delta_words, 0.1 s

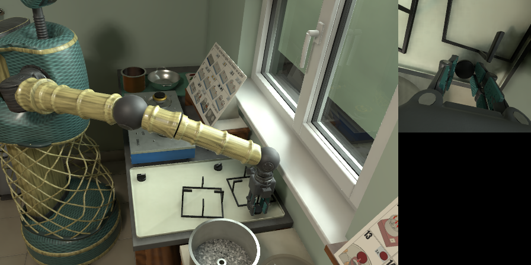R 272 968 920, 1 100 0, 97 -1 22, 38. Base. Camera 1006, 3 57 82, 100 -5 0

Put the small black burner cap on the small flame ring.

R left 5 up 42 tipaway 0 close 6
